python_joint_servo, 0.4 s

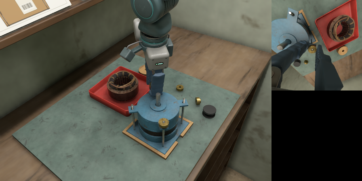R joints 30 35 100 -7 39 130, 532 -313 123, 6 -13 -99, 43 -89 14, 31. Torso joints 248. Camera 412 180 545, 25 -71 -66, -96 -28 -6
arm.servo_j([0.524, 0.604, 1.744, -0.130, 0.676, 2.268])
arm.gripper.move(0.031)
torso.move(0.248)

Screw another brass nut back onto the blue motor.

arm.servo_j([0.558, 0.601, 1.749, 0.079, 0.653, 1.156])
